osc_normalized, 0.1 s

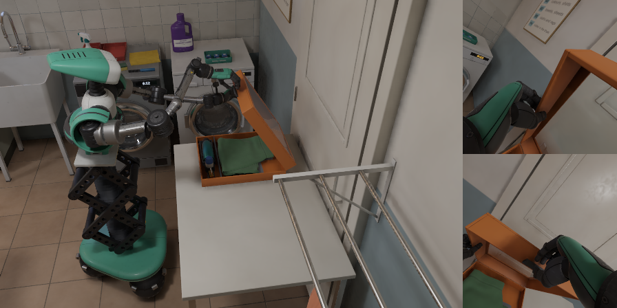R 659 31 447, 45 1 -89, 89 4 45, 11, tips 16 36 122, 21 61 124, 4 63 125, -13 65 122, -28 68 109. L 756 206 302, 96 -23 -15, -25 -96 -11, 2, tips 15 -40 124, 21 -57 125, 4 -56 125, -12 -52 121, -28 -54 109. Base. Camera 479 -1726 1418, 7 78 -62, 99 -10 -1

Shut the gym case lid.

[0.011, 0.000, -0.020, -0.003, -0.006, 0.007, 0.57, 0.000, 0.000, 0.000, 0.000, 0.000, 0.000, 0.000, 0.000, 0.000, 0.000, 0.000, 0.000, 0.000, 0.000, 0.000, 0.000, 0.000, 0.000, 0.000, 0.000, 0.000, 0.99, 0.000, 0.000, 0.000, 0.000, 0.000, 0.000, 0.000, 0.000, 0.000, 0.000, 0.000, 0.000, 0.000, 0.000, 0.000, 0.000, 0.000, 0.000]
